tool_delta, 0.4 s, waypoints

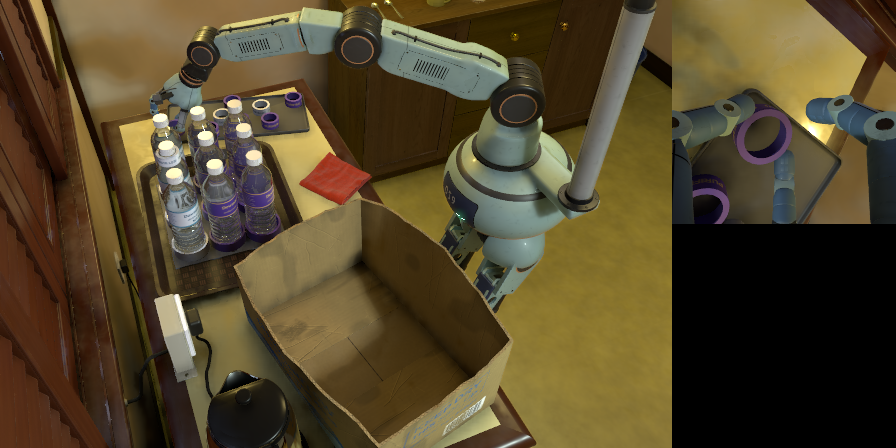R -416 966 1263, -51 86 5, -33 -25 91, 48, tips 0 -33 146, 24 14 146, -30 18 146. Base. Camera 1021, 0 73 69, 100 0 0

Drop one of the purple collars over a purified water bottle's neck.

R563465359505503489497t500502499i501500500m502498500 B500500500
